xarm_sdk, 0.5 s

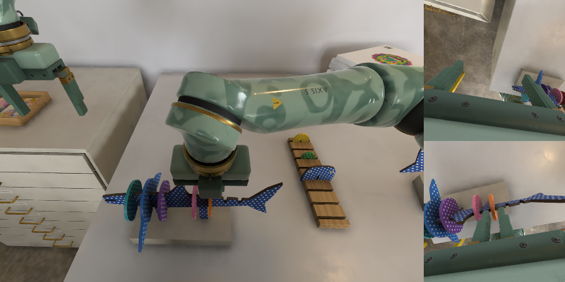R 371 0 155, 18 -1 -98, -2 -100 1, 16. L 504 327 249, 0 0 -100, 0 -100 0, 110. Base. Head 0 43. Camera 158 0 485, 73 0 -69, 0 -100 0
right.set_servo_cartesian([371.3, 0.1, 155.0, 179.5, -10.6, -1.1])
right.set_gripper_position(125)
left.set_servo_cartesian([504.1, 327.0, 249.2, -180.0, 0.1, 0.0])
left.set_gripper_position(850)
base.move(0.0, 0.0, 0.0)
head.move(-0.1, 43.4)

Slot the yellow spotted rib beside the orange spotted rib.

right.set_servo_cartesian([438.7, -72.1, 155.4, 179.5, -10.4, 20.6])
left.set_servo_cartesian([504.0, 327.2, 249.1, -180.0, 0.0, 0.0])
base.move(0.0, 0.1, 0.0)
